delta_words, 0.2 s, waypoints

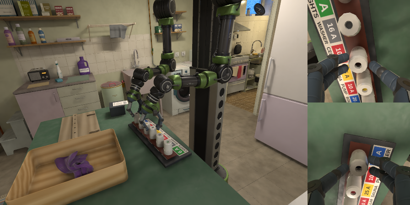R -139 427 889, 0 100 0, 70 0 71, 36, tips 0 -27 145, 12 26 146, -12 26 147. L -38 428 712, 1 100 0, -98 1 -21, 37, tips 0 28 145, 12 -26 146, -12 -26 147. Base. Camera 529, -3 38 93, 100 7 0

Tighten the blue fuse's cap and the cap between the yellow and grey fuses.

R down 1 near 1 cw 6 close 7t500502500i500496500m500495500 L down 2 cw 6 close 7t500496500i500504500m500505500 B500500500
